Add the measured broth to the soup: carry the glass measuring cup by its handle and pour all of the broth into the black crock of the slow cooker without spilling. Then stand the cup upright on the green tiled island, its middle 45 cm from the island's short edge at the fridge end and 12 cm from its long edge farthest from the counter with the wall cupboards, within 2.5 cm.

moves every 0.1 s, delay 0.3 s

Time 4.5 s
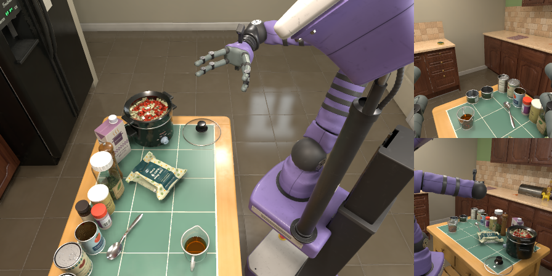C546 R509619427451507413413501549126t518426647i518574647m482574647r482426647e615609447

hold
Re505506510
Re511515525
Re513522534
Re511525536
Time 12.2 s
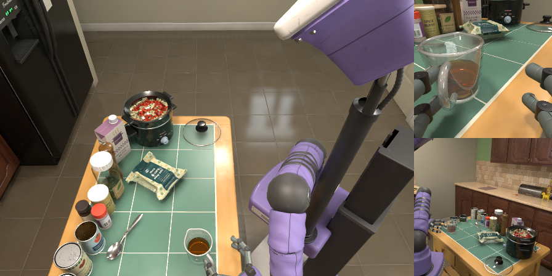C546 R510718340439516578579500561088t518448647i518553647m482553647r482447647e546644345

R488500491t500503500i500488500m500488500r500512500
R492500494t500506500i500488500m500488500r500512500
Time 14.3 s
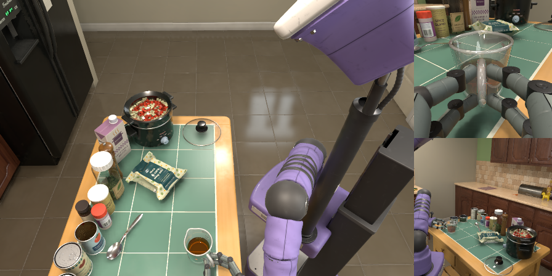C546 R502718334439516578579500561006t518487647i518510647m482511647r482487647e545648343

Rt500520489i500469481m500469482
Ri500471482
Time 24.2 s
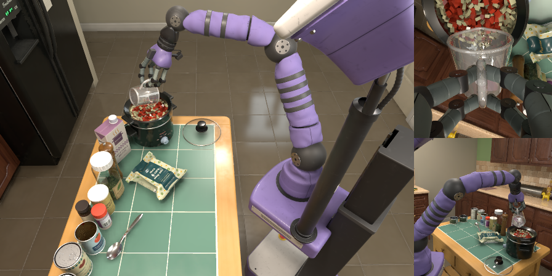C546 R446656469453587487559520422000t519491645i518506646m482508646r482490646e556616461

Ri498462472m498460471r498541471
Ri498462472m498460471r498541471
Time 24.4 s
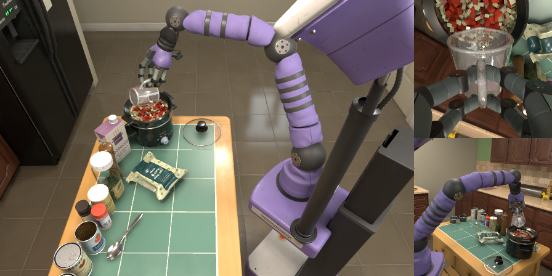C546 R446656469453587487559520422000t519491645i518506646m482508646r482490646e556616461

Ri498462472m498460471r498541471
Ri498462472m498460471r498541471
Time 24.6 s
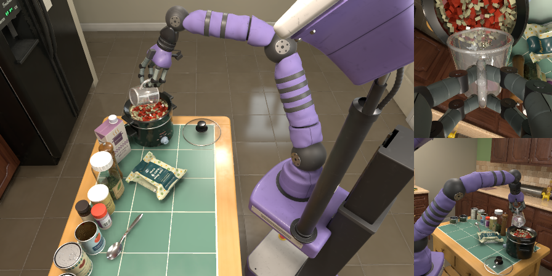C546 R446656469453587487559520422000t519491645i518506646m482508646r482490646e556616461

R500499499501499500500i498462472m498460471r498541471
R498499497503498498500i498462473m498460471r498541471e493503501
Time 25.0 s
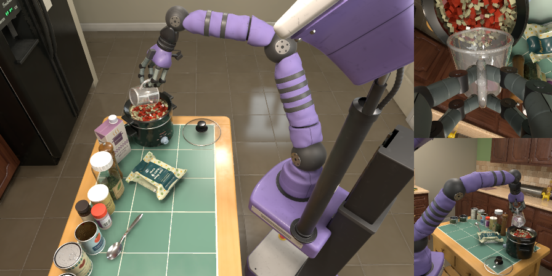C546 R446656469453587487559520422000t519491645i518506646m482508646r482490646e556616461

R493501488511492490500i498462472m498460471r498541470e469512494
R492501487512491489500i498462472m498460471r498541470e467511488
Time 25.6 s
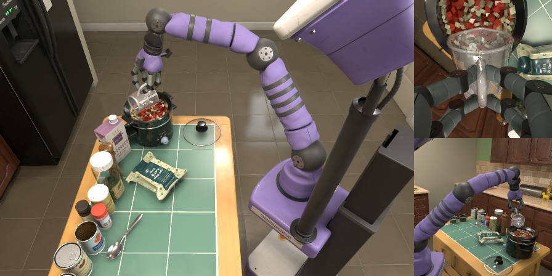C546 R443657464471596499574522437000t519491645i518507646m482508646r482490646e542621458

R498502486514491492500i498462472m498460471r498541470
R498502486514491492500i498462472m498460471r498541470
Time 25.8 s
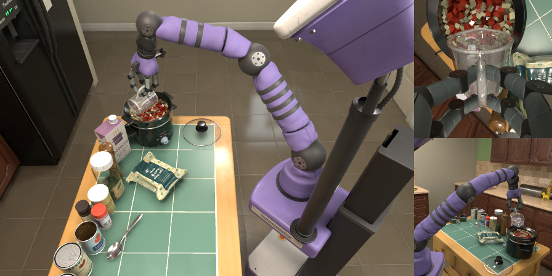C546 R442658461478597507580522443000t519491645i518507646m482508646r482490646e535623454

R500501487514491492500i498462473m498460471r498541471
R501500487514491493500i498462473m498460472r498541471
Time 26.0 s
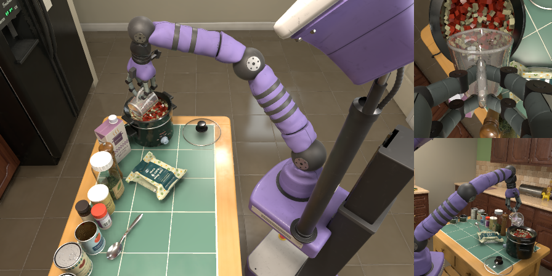C546 R441659458484597516585522452000t519491645i518507646m482508646r482490646e531624449

R503500487515492494500i498462472m498460471r498541470
R505499487515492494500i498462473m498460471r498541470
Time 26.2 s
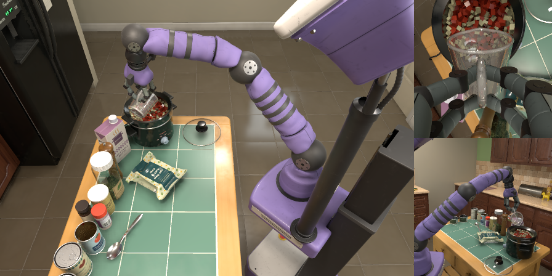C546 R441659456489596525589521460000t519491645i518507646m482508646r482490646e528624445

R504500488515491494500i498462473m498460471r498541471
R505501489515491495500i498462472m498460471r498541470
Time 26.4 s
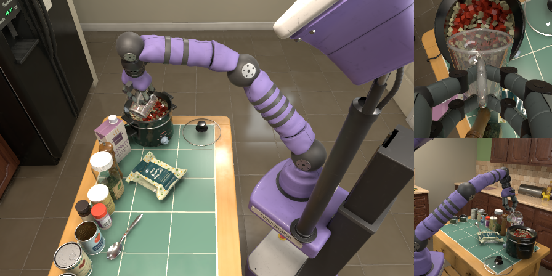C546 R441660453491593535593520468000t519491645i518507646m482508646r482490646e526624441

R507502490516491495500i498462472m498460471r498541470e508490486
R508503491516491496500i498462472m498460471r498541470
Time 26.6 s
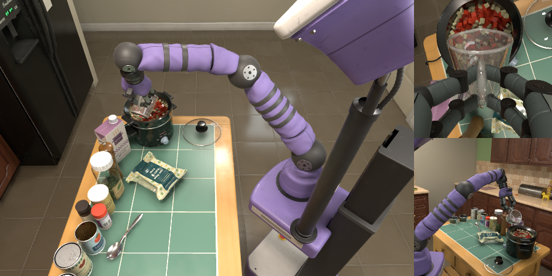C546 R442660451493589545595519477000t518491645i518507646m482508646r482490646e526623438

R509504491515491497500i498462472m498460471r499541470
R513505489515491497500i498462472m498460471r499541470
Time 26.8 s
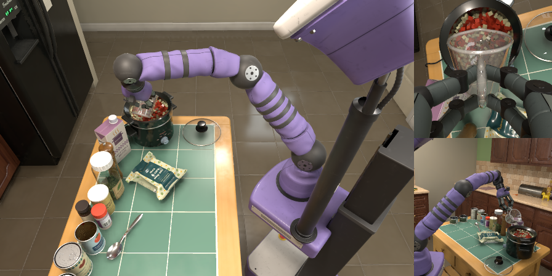C546 R443660449493583555597517486000t518491645i518507646m482508646r482490646e527622435

R518506485515490497500i498462472m498460471r499541470
R524506480515489499500i498462472m498460471r499541470
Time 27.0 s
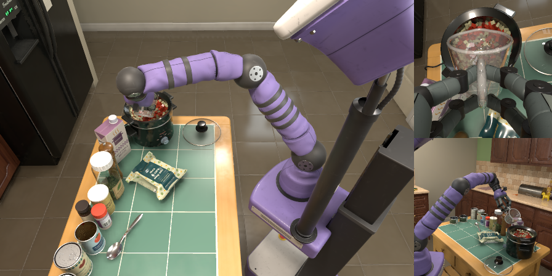C546 R445661447492578562598516493000t518491645i518507646m482508646r482490646e529619432

R529507478514488500500i498462472m498460471r499541470
R532508476513488499500i498462472m498460471r499541470
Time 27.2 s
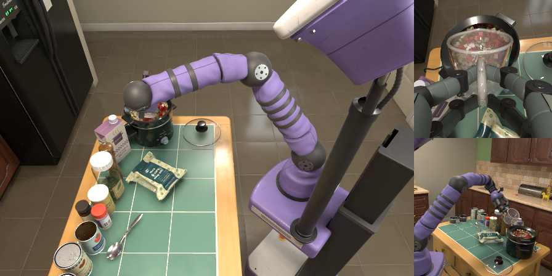C546 R448662445488569572599513504000t518491645i518507646m482508646r482490646e532616430

R532509476513488499500i498462473m498460472r499541471
R531508477514488500500i498462473m498460472r499541471
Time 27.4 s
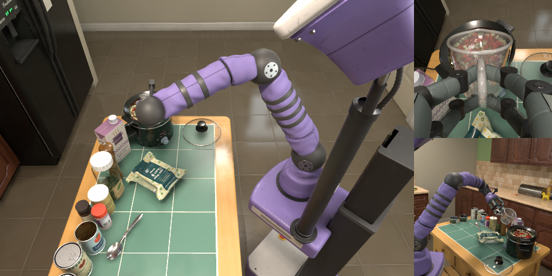C546 R453664440481560578598512514000t518491645i518507646m482508646r482490646e537612428

R532508476514489500500t501525484i498462472m498460471r499541470
R532510474513489499500i498462473m498460471r499541471
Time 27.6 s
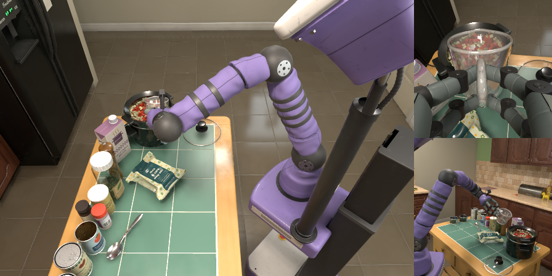C546 R460665435474552581596509525000t518491645i518507646m482508646r482490646e544608425

R532513472512490500500i498462472m498460471r499541470
R530518469509494501500i498462472m498460471r499541470
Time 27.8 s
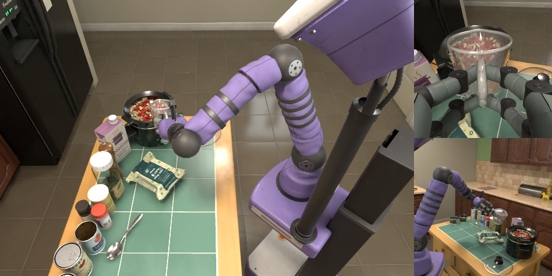C546 R467667430466543584594506534000t518491645i518507646m482508646r482490646e550605421

R528522464506497502500i498462472m498460471r499541470
R526524462505499502500i498462473m498460472r499541471
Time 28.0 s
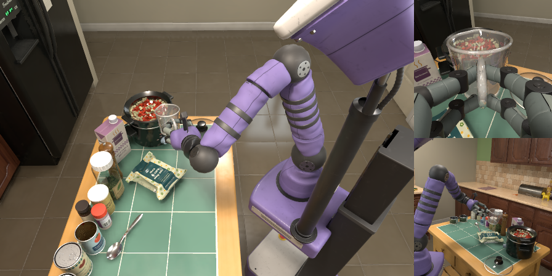C546 R474670424459535584590502543000t518491645i518507646m482508646r482490646e553604418

R526524462505499502500i498462473m498460472r499541471e473514473
R526525462504499502500i498462473m498460472r498541471e481514462
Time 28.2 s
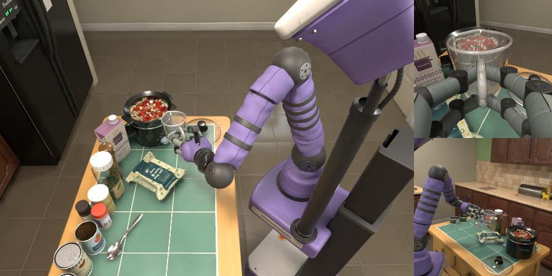C546 R481674417455529584588501547000t518491645i518507646m482508646r482490645e553604415

R527525462504499502500i498462472m498460471r498541470e487514454
R527525462504499502500i498462473m498460471r498541471e491516450
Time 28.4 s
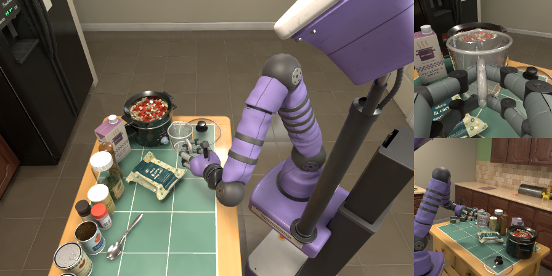C546 R486679409453525585588501548000t518491645i518507646m482508646r482490645e547607412

R525526465504499502500i498462473m498460472r498541471e496518449
R520531472503500502500i498462473m498460472r498541471e499520450
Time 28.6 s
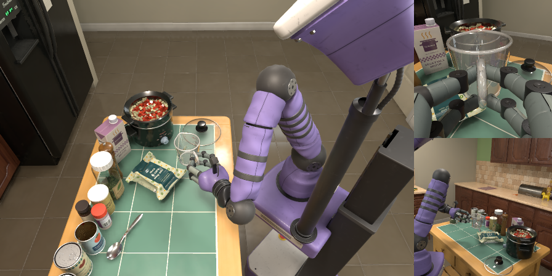C546 R492685400452522585587501549000t518491645i518507646m482508646r482490645e542610403

R514536481502500501500i498462473m498460471r498541471e500522454
R506538490i498462473m498459471r498541471e495523464
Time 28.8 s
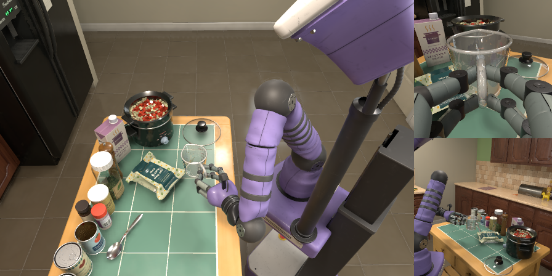C546 R498690392450519585586500550000t518491645i518507646m482508646r482490645e540613393

R502537497i498462473m498460471r498541471
R500533500500500500500i498462472m498460471r498541470
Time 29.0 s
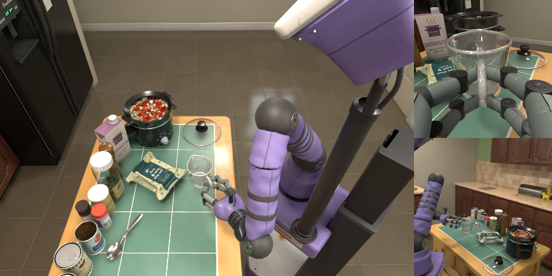C546 R502698387450516585586501550000t518491645i518507646m482508646r482490646e540617381

R500527501i498462472m498460471r498541470
R500520500i498462473m498460471r498541470
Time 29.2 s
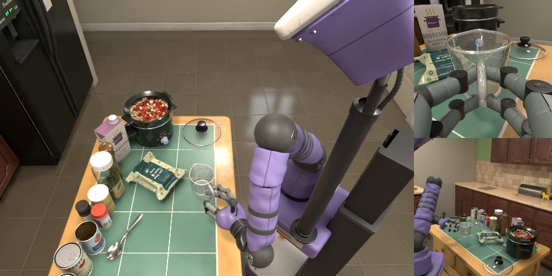C546 R503706385450515585586500550000t518491645i518507646m482508646r482490645e539622373

R500513500i498462473m498460471r498541470
R501506500i498462473m498460472r498541471
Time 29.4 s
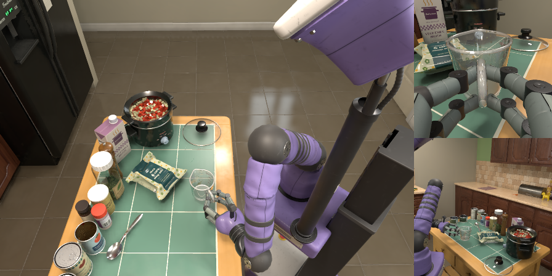C546 R503713385450515585586500550000t518491645i518507646m482508646r482490645e536628369

Ri498462473m498460472r498541471
Ri498462473m498460471r498541471
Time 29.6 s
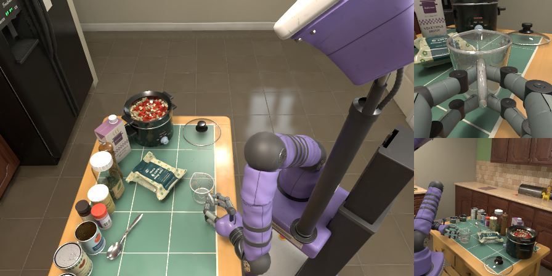C546 R503717385450515585586500550000t518491645i518507646m482508646r482490645e533631366

Ri498462473m498460471r498541471
R500500500t501517491i499473484m499471483r499529483
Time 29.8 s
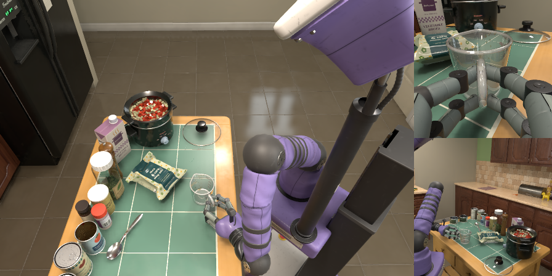C546 R503718385450515585586500550000t518491645i518507646m482508646r482490645e533633366

Rt500504498i500493497m500492497r500508497
Rt500499500i500501500m500501500r500499500
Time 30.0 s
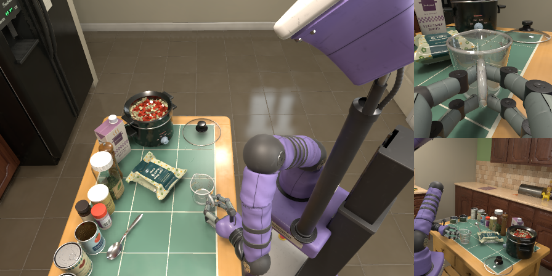C546 R503718385450516585586500550000t518491645i518507646m482508646r482490645e533633366

Rt500499500i500501500m500501500
Rt500499500i500501500m500501500r500499500
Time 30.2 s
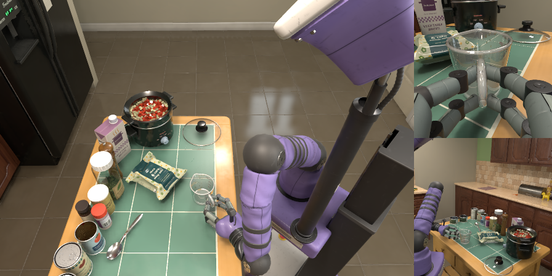C546 R503718385450516585586500550000t518490645i518507646m482509646r482490646e533633366

Rt500499499i500501499m500501499r500499499
Rt500493500i500509500m500509500r500494500
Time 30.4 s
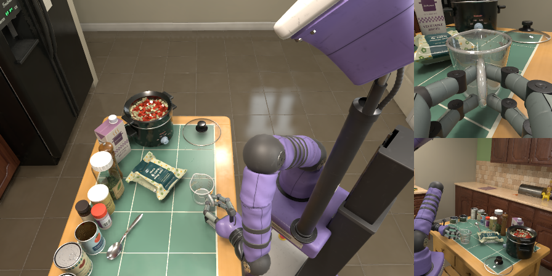C546 R503718385450515585586500550003t518489645i518508646m482510647r482488646e533633366

Rt500484500i500518499m500516499r500486500
Rt500485501i500517500m500515500r500486500
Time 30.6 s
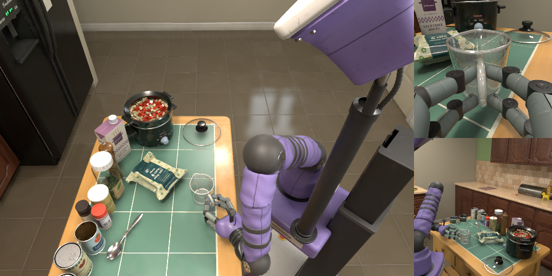C546 R503718385450515585586500550006t518488646i518510647m482511647r482487646e533633366

Rt500492501r500491500
Ri500504501
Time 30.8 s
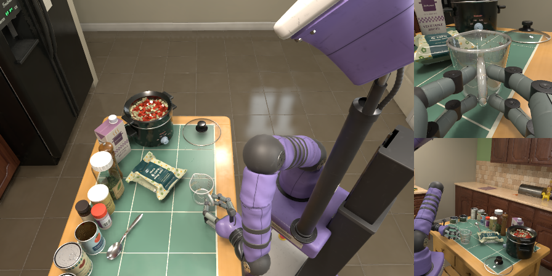C546 R503718385450515585586500550014t518484645i518514646m482516646r482484646e533633365

hold
R501498499
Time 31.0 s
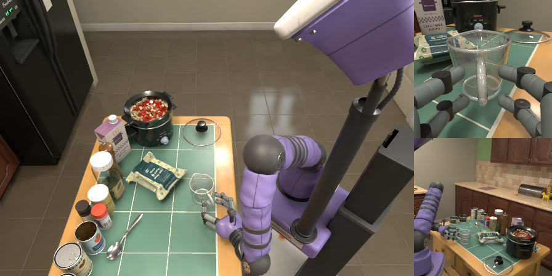C546 R503718385450515585586500550036t518473646i518525646m482526646r482475646e533633365

R504495494499500499500
R507489488497500498500
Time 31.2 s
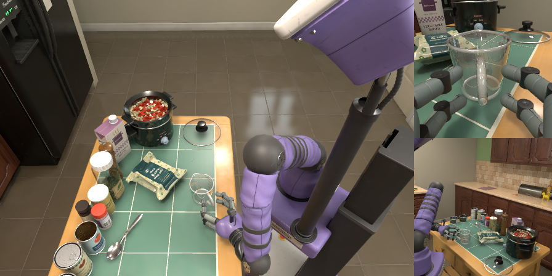C546 R503718385450515585586500550039t518472646i518528646m482528646r482473646e533633365

R509480484495500497500
R510471482493500496500
